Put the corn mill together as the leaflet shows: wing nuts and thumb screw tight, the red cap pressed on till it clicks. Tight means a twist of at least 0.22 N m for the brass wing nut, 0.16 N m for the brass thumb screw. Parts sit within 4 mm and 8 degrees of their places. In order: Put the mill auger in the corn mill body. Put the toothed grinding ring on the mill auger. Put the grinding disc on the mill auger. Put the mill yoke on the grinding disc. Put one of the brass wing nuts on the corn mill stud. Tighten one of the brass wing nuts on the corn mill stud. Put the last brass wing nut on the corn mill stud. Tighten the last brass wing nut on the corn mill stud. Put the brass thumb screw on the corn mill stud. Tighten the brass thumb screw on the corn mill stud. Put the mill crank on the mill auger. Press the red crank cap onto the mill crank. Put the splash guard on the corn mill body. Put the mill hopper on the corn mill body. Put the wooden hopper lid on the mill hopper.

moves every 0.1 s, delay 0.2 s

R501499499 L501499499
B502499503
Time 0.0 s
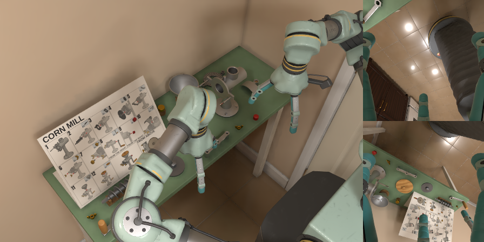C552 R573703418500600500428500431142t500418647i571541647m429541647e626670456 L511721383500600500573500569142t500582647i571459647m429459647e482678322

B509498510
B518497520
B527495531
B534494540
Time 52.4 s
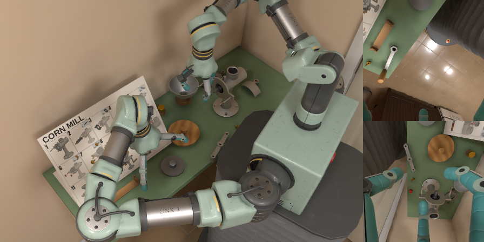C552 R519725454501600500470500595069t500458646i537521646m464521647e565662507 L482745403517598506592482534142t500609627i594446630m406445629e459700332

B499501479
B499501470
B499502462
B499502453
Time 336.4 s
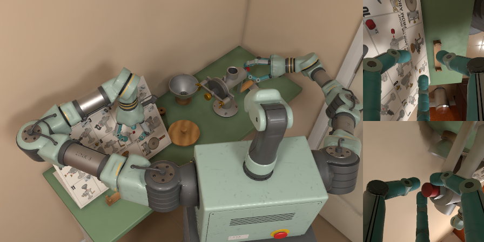C552 R571770525405526519478491403028t500481643i522511645m480509645e638741445 L463757434500600500590500456045t500530646i526485647m474485647e408710392

Rm499501501
R500499499t500498501
R501498498
R508496494
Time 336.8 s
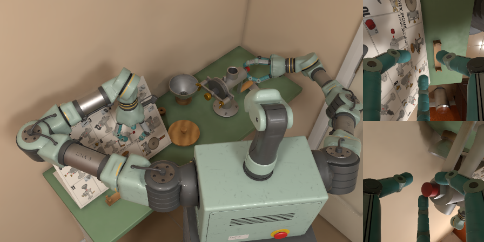C552 R571770525405526519478491403039t500473646i524514646m476514646e638741445 L463757434500600500590500456045t500530646i526485647m474485647e408710392

R517494489
R524493486
R526492485
R523492487
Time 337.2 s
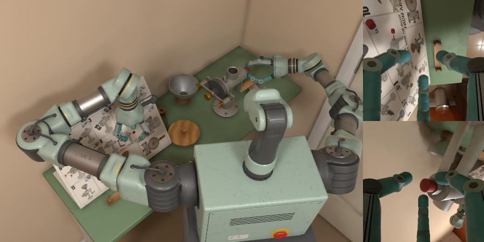C552 R575769523405526519478491403040t500472647i524514646m476514647e643741442 L463757434500600500590500456045t500530646i526485647m474485647e408710392

R518494489
R510496492
hold
hold
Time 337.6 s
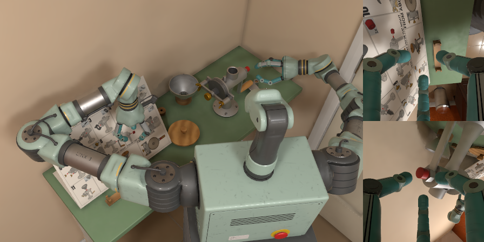C552 R582767519405526519478491403040t500472647i524514646m476514647e649740438 L464757434500600500590500456045t500530646i526485647m474485647e408710392

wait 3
R500498499
R500498500
hold
hold
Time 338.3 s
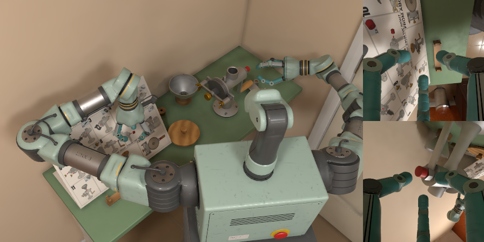C552 R582767519405525519478491403040t500472647i524514646m476514647e649740438 L464757434500600500590500456045t500530646i526485647m474485647e408710392

hold
R508495491498501498500t500503500i497499500m502499500
R516490483494502495500t500506498i494497498m507496497
R528483473490504492500t500502500i498499500m502499500
R535478466488506490500t500506498i493496497m508496497
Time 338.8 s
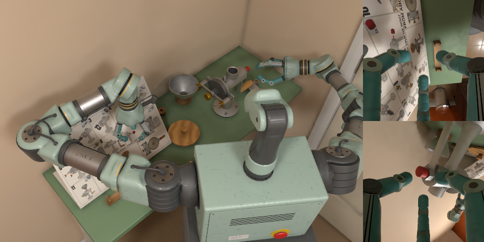C552 R583766518406527519478490403037t500474647i523513646m477513646e653738436 L463757434500600500590500456045t500530646i526485647m474485647e408710392

R541476461486507488500t500498501i502501501m498501501
R542475459486508487500t500498501i502501501
R542475459485508487500
R542475459485509488500
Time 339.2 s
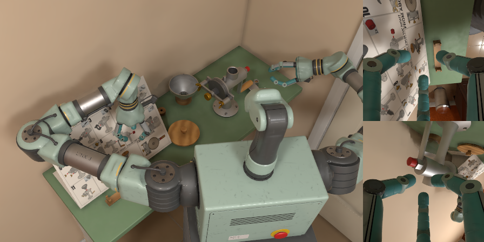C552 R596760506412542521468479407029t500477646i519511645m481511645e670727424 L464757434500600500590500456045t500530646i526485647m474485647e408710392

R542475459485510488500
R542475459486510487500
R542475459487511487500
R540476461488511488500
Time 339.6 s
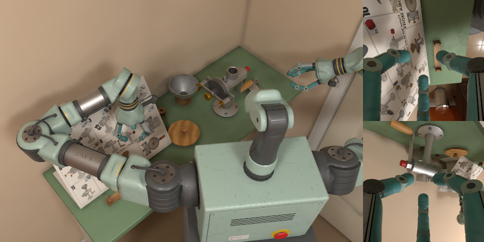C552 R612752492422558522454469417034t500475647i521512646m478512646e682715410 L464757434500600500590500456045t500530646i526485647m474485647e408710392

R534480467490510490500
R526484474492507492500
R517489482494505494500
R511492488496503496500
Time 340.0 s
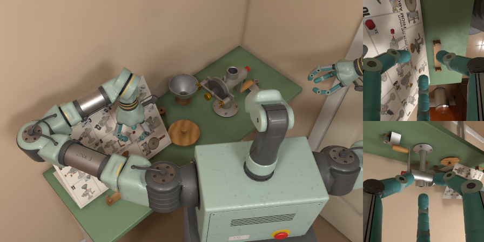C552 R626745479434572523439466429034t500475647i521512646m478512646e687709398 L464757434500600500590500456045t500530646i526485647m474485647e408710392

R506495493
hold
hold
hold
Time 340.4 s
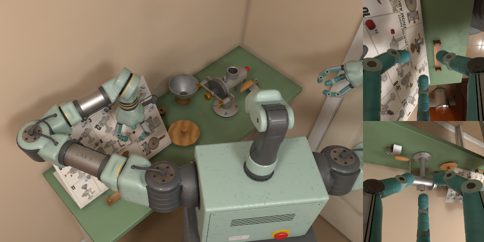C552 R630743475438576522434465433034t500475647i521512646m478512646e688708395 L464757434500600500590500456045t500530646i526485647m474485647e408710392

hold
hold
hold
R498499499
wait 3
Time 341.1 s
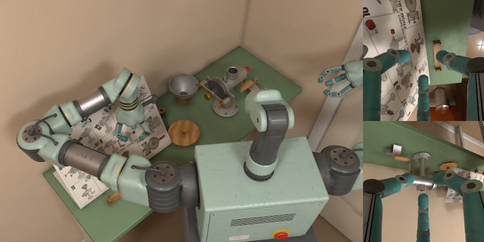C552 R630742475438576521435466433034t500475647i521512646m478512646e688708396 L464757434500600500590500456045t500530646i526485647m474485647e408710392

hold
B500499507
B501497519
B502494533
B502491545
B502489557
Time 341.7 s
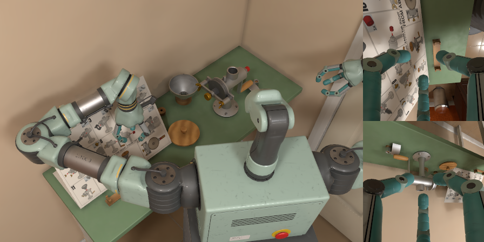C552 R626742478437576519437466430034t500475647i521512646m478512646e687708403 L462757431500600500591500459045t500530646i526485647m474485647e408710386

B503488566
B504487573
B504486578
B504486580
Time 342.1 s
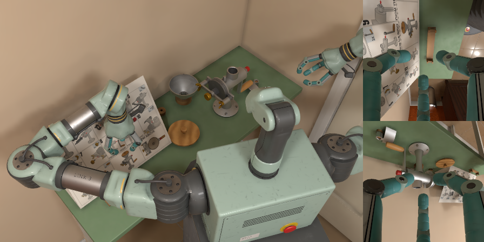C552 R609743491435575509449465421034t500475647i521512646m478512646e680708429 L454757417500600500597500475045t500530646i526485647m474485647e409710362

B504486579
B504486575
B503487569
B503489561
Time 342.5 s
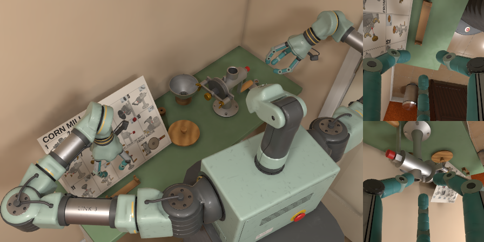C552 R581743504435576494469465412034t500475647i521512646m478512646e665708459 L447757397500600500600500498045t500530646i526485647m474485647e415710333

B502491550
B502493538
B501496524
B501498511
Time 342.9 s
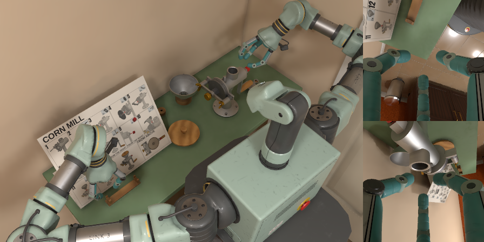C552 R560743509437576483483465408034t500475647i521512646m478512646e652708477 L446757382500600500599500514045t500530646i526485647m474485647e424710315

hold
hold
hold
R509497507500505494500
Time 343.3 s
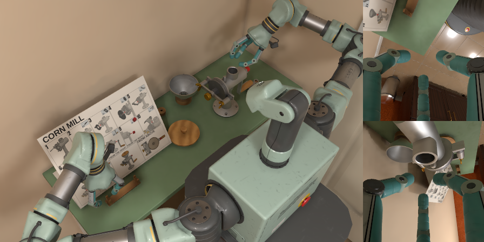C552 R556742509437576481486466407034t500475647i521512646m478512646e650708479 L445757379500600500599500517045t500530646i526485647m474485647e425710313

R519497517499510488500
R529499527500517481500
R535506532500521477500
R537518533501521477500
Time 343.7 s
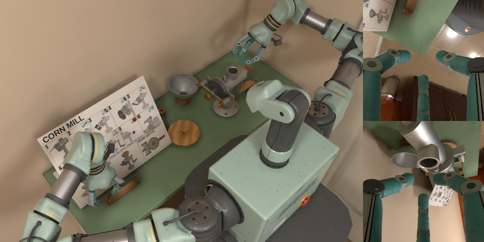C552 R562742515445582487473467409034t500475647i521512646m478512646e649707480 L445757379500600500599500517045t500530646i526485647m474485647e425710313

R537530533502519480500
R533544529502516483500
R529552525503515486500
R525558520503514488500
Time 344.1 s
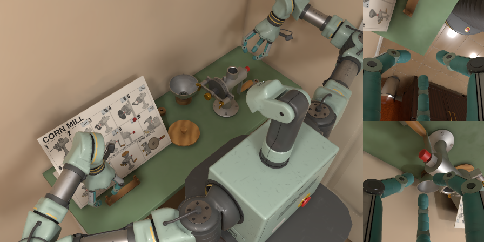C552 R575752527466594499445479419034t500475647i521512646m478512646e647708481 L445757379500600500599500517045t500530646i526485647m474485647e425710313

R523559519504513489500
R520559517504512490500
R517556515504511491500
R513548509503508494500
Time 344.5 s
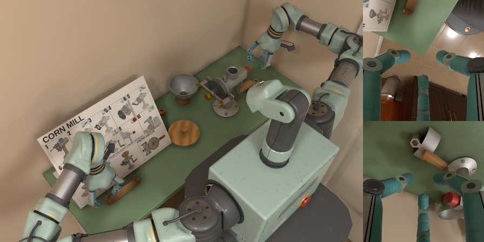C552 R584774535480598506430490429034t500475647i521512646m478512646e646712481 L446757379500600500599500517045t500530646i526485647m474485647e425710313

R507536504
R503520501501501499500
R501508499
hold
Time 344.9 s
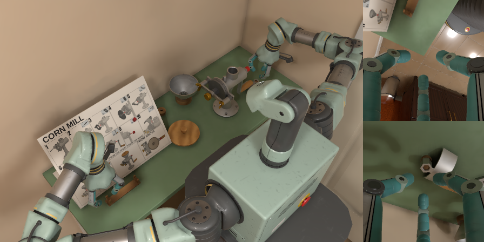C552 R587789538485598510425495434034t500475647i521512646m478512646e644716482 L446757379500600500599500517045t500530646i526485647m474485647e425710313

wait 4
R500498500
hold
hold
R499498499
hold
hold
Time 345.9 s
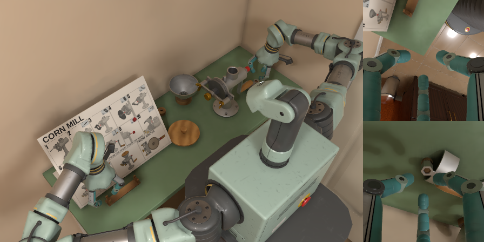C552 R587789538486598510425496434034t500475647i521512646m478512646e644716482 L446757379500600500599500517045t500530646i526485647m474485647e425710313

hold
R501507498500499500500
R501517498
R501523498
R501523499e492507504
R501521499e493504504
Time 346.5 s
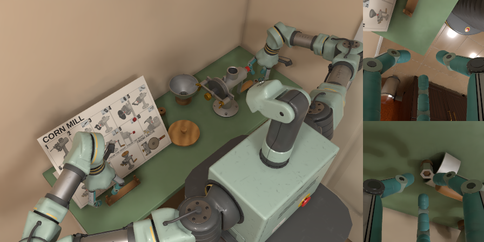C552 R587794538486598510426496433034t500475647i521512646m478512646e643717483 L446757379500600500599500517045t500530646i526485647m474485647e425710313

R501518499500500500500e492506504
R500511498e494506503
R500504499e496503502
hold
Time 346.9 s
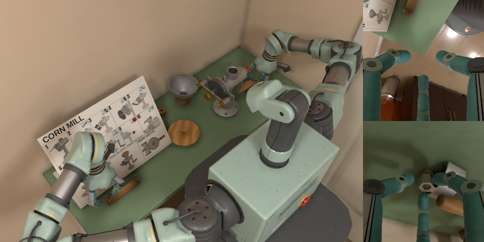C552 R587801538486599509426495433034t500475647i521512646m478512646e642719483 L445757379500600500599500517045t500530646i526485647m474485647e425710313

hold
Ri500501501
Rt500504500i497499501m503499501
R499498498t500505500i496498500
R499498497t500505500i495498500m504498500
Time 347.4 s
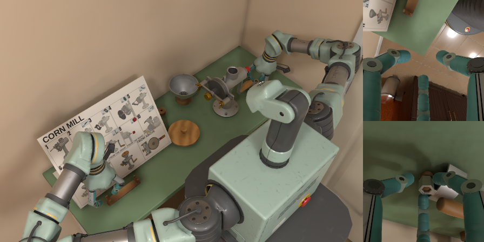C552 R587802538486599509426495433034t500475647i522512646m478512646e641719484 L446757379500600500599500517045t500530646i526485647m474485647e425710313

R498498497t500505500i495498500m505497500
R499499497t500505500i496498500m505497500
R498499497t500505500i495498500m501500500
Rt500505500i499501500
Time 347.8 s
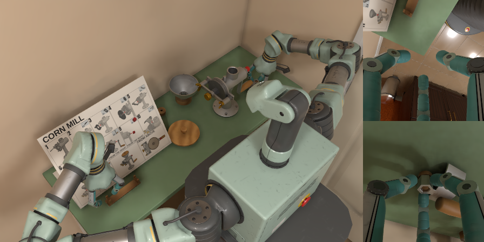C552 R587801537486599509426495433022t500482647i517509647m482510647e642719484 L446757379500600500599500517045t500530646i526485647m474485647e425710313

Rt500505498i493498497m509496496
Rt500515492i480490488m523488487
Rt500525484i468483476m534481475
Rt500527481i466482472m536480471
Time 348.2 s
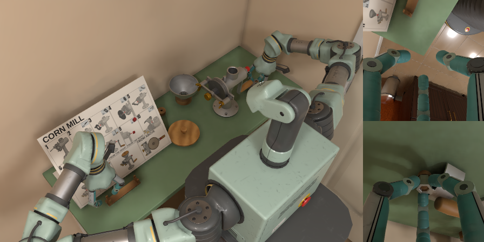C552 R587802537486599509426496433017t500486647i515507646m484509647e642719484 L446757379500600500599500517045t500530646i526485647m474485647e425710313

hold
R499498498500498500500
R499498498500492500500t500526483
R499498498500485500500i467482473
R499497499500478500500
